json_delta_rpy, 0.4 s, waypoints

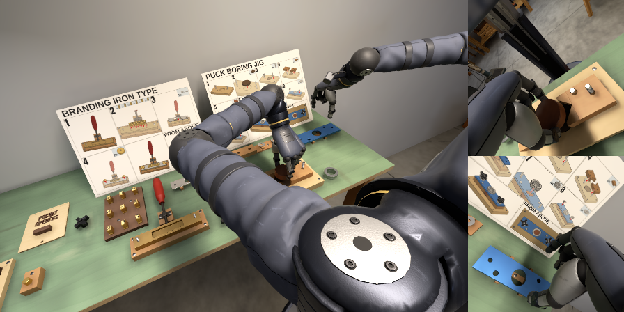R 546 -252 1007, -1 0 -100, 100 -5 -1, 47, tips 15 4 124, 15 88 126, 6 44 74, -10 40 66, -22 39 60. L 419 15 949, 0 1 -100, 100 -7 0, 29, tips 15 -16 124, 15 -75 125, 7 -45 63, -10 -43 56, -22 -42 51. Base. Camera 45 340 1454, 68 -30 -67, -48 -88 -9

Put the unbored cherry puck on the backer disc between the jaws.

{"right": {"position": {"x": 0.1, "y": 0.1, "z": -0.1}, "thumb": {"thumb_x": 0.1, "thumb_y": 0.3, "thumb_z": 0.0}, "index": {"index_x": 0.1, "index_y": -0.5, "index_z": -0.1}, "middle": {"middle_x": 0.0, "middle_y": 0.0, "middle_z": 0.1}, "ring": {"ring_x": 0.0, "ring_y": 0.0, "ring_z": -0.1}, "little": {"little_x": 0.1, "little_y": 0.1, "little_z": -0.5}}, "left": {"position": {"x": -2.3, "y": 1.9, "z": -4.6}, "rotation": {"roll": -1.7, "pitch": 2.8, "yaw": -0.4}, "grip": 0.14, "thumb": {"thumb_x": 1.3, "thumb_y": -22.9, "thumb_z": -4.8}, "index": {"index_x": 2.8, "index_y": 21.6, "index_z": -4.9}, "middle": {"middle_x": 0.0, "middle_y": 0.7, "middle_z": -0.1}, "ring": {"ring_x": -0.3, "ring_y": 0.6, "ring_z": 0.2}, "little": {"little_x": 0.4, "little_y": 0.0, "little_z": 0.0}}, "base": {"forward": 0.1, "left": 0.0, "turn_left": 0.0}}
